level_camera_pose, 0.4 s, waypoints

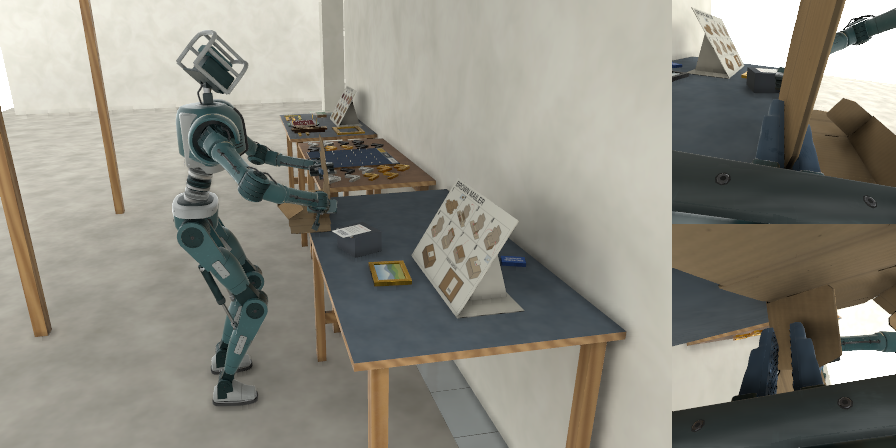R -63 699 2069, 5 47 88, -100 -1 7, 12. L -69 614 2348, 13 -13 -98, -99 9 -14, 3. Base. Camera 1567, -1 34 94, 100 2 0
R484675767505547588400499507012 L483653837513487402401509486003 B500500500

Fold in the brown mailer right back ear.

R481675782510547588401498512013 L483654837514487402402510485000
